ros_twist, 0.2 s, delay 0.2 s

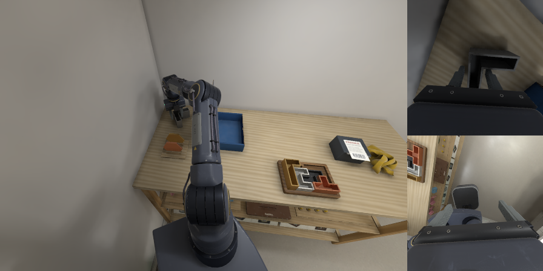R 398 -199 1263, 0 0 -100, 0 -100 0, 110. L 103 789 912, 0 0 -100, 100 0 0, 49. Base. Head 69 50. Camera -1 74 1569, 23 60 -77, 93 -36 0

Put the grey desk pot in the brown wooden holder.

right_twist: {linear: {x: 0.000, y: 0.000, z: 0.000}, angular: {x: 0.00, y: 0.00, z: 0.00}}
right_gripper: {position: 0.110}
left_twist: {linear: {x: 0.000, y: 0.000, z: 0.000}, angular: {x: 0.00, y: 0.00, z: 0.00}}
left_gripper: {position: 0.021}
cmd_vel: {linear: {x: 0.000, y: 0.000}, angular: {z: 0.00}}
head: {pan: 0.00, tilt: 0.00}
